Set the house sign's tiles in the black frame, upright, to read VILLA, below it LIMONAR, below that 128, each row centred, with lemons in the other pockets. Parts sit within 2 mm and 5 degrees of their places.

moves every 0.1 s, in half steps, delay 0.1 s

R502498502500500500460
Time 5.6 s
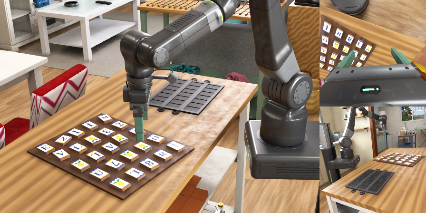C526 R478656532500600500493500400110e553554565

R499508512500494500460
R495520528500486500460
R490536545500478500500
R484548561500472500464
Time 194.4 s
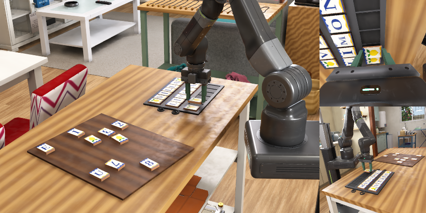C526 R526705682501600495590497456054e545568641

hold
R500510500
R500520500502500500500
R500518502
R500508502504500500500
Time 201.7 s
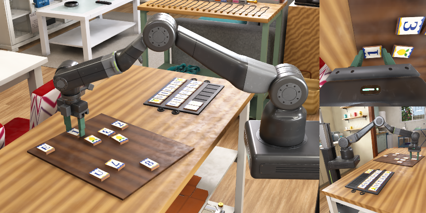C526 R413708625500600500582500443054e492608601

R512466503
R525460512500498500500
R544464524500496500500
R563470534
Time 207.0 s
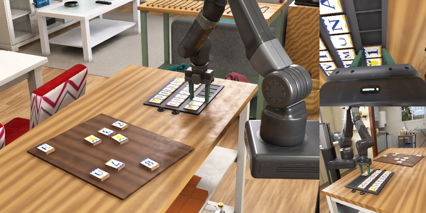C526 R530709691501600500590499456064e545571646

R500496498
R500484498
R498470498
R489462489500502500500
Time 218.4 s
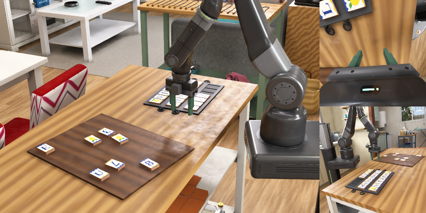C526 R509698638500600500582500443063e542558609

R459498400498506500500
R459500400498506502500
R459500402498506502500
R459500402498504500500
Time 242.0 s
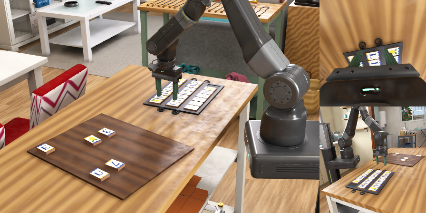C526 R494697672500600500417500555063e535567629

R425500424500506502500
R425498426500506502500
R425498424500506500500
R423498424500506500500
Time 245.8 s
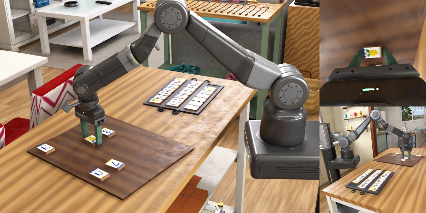C526 R430708611500600500428500570063e501592593

hold
R502496500
R502484500
R504472500500498500500
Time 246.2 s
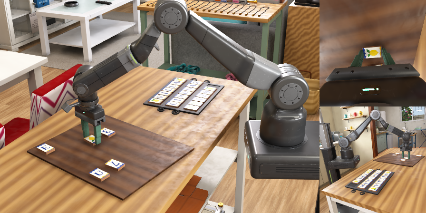C526 R430708611500600500428500570054e501592593

R509464507500484500500
R517464516500470500500
R528466527500464500500
R537474534500462500500
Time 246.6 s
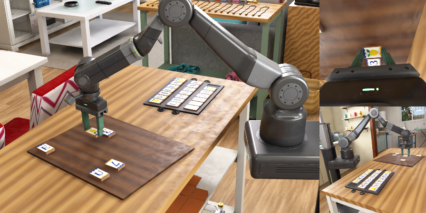C526 R432701613500600500419500558054e504588594

R544482540500462500500
R548488547500464500500
R550494549500464500500
R552498547502462500500
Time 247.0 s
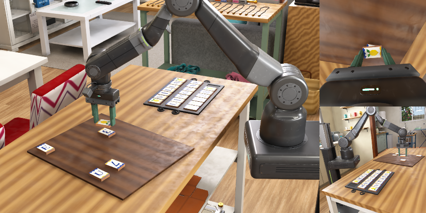C526 R442697623500600500406500533054e510581599

R552498547502462500500
R550498547500462500500
R550498547500462498500
R550498547500464498500
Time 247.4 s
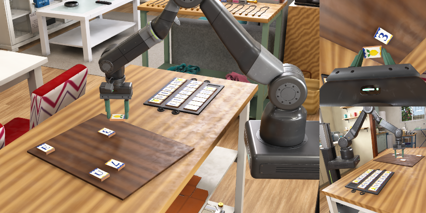C526 R453698633500600500400500504054e515577605

R550498547500464500500
R550500547500462500500
R550498547500462500500
R550498547500462500500
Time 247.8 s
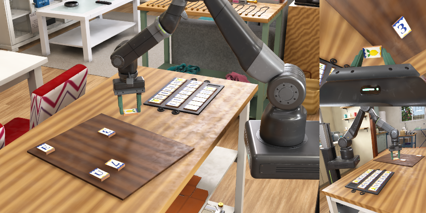C526 R463698644500600500403500475054e519573611

R550498547502464500500
R550498547502464500500
R550498547500462500500
R550498547500462500500
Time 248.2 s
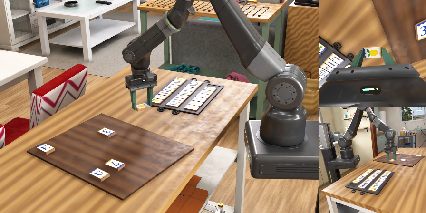C526 R474697655500600500414500449054e524571617

R550498547500462498500
R550498547500462500500
R550498547500464500500
R550498545502464500500
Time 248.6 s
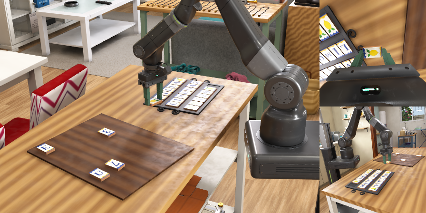C526 R485697665500600499432499427054e529569623

R550498545502462500500
R550498547500462500500
R550498547500462498500
R550498547502462498500
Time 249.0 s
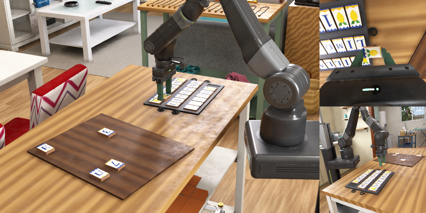C526 R495697676500600499456499410054e534568629

R550498545502462500500
R550498545500462500500
R550498545500464500500
R550498545500464500500
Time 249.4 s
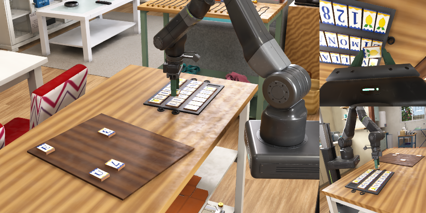C526 R506697687500600499483499401054e539568635

R550498545500462500500
R550498547502462500500
R550498547502462500500
R550498547500462500500
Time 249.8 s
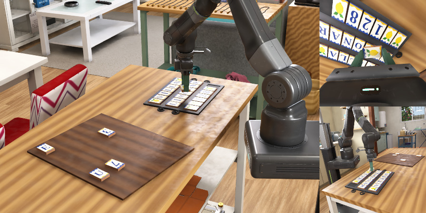C526 R517697697500600500512500401054e544569642

R550498545500464500500
R550498545502464500500
R550498547502462500500
R550498547500462498500
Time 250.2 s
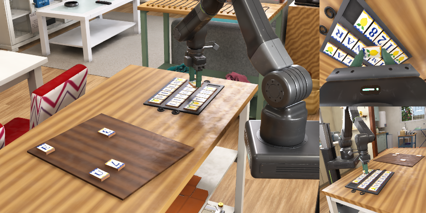C526 R528697708500600500539500408054e549570648

R550498545500462498500
R548500545500462500500
R546502543500462500500
R544508540498464500500
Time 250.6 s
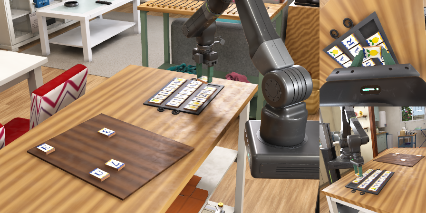C526 R539698718500600499564499423054e554572655

R537516534498464500500
R532522527498464500500
R522524520498466500500
R517522514498470502500
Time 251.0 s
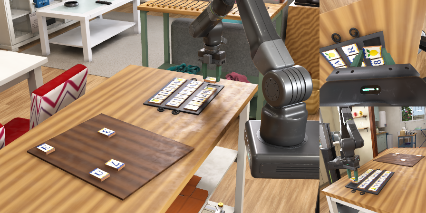C526 R546702725501600497583498444054e558577662

R510516505498480502500
R504510500498488500500
R502504498
hold
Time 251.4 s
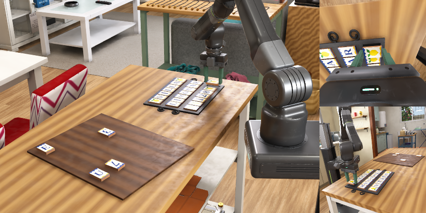C526 R548705727501600495590497456054e558580665

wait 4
R498500498
hold
R500498498
hold
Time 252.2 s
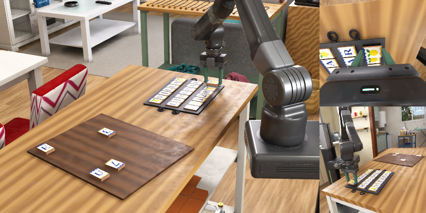C526 R548705727501600496590497456054e558581665

hold
R502510498
R502522500
R500518502502500500500
R498506504504500500500
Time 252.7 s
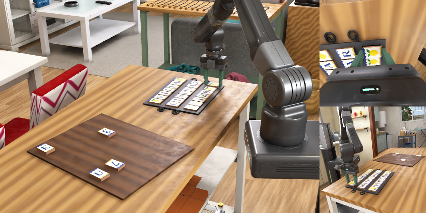C526 R548709727501600495590497456054e557582667

R500504500506500501500
R502504498508500501500
hold
R500500498
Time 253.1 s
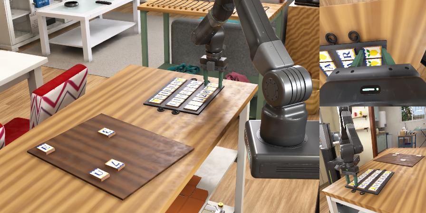C526 R548709728500600500590500456054e557582666

hold
hold
R500500498502500500517
hold
hold
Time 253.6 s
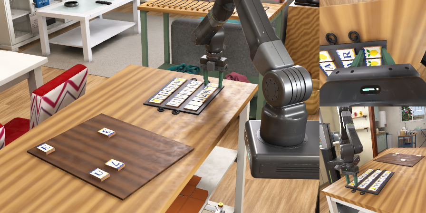C526 R548709728500600501590500456054e557581666

hold
hold
hold
R500492498
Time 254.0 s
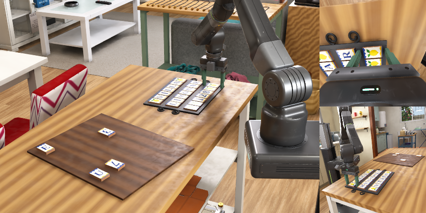C526 R548710728500600501590500456071e557582666

R500478498
R503458494
R505438490
R506420480
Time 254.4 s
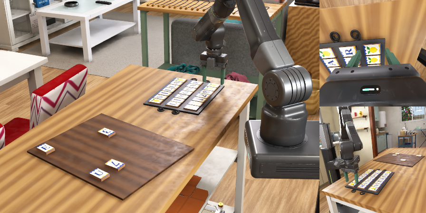C526 R548703727500600501590500456071e558579664

R509410469
R514408457
R517412449
R517426447
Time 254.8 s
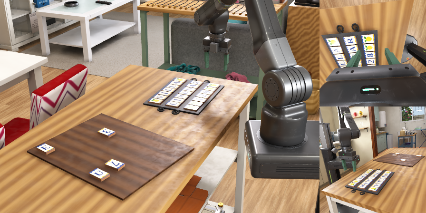C526 R550684720500600501590501456071e563567652

R517442449
R514460459
R509474473
R504486484
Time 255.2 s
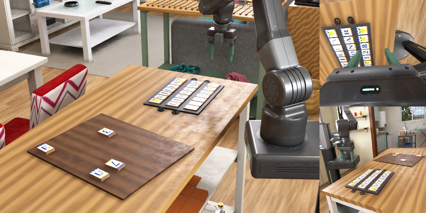C526 R554673710500600501590500456071e569557639

hold
hold
hold
hold
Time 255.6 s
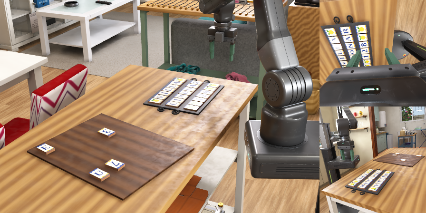C526 R554672709500600501590500456071e569556637

hold
hold
hold
hold
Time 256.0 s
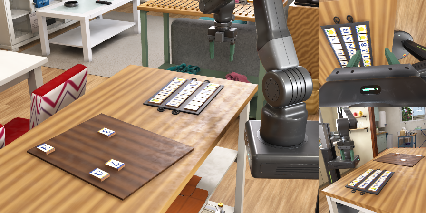C526 R554672709500600501590500456071e569556637

hold
hold
hold
hold
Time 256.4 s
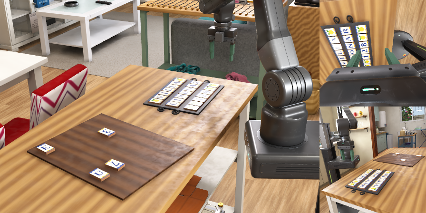C526 R554672709500600501590500456071e569556637

done
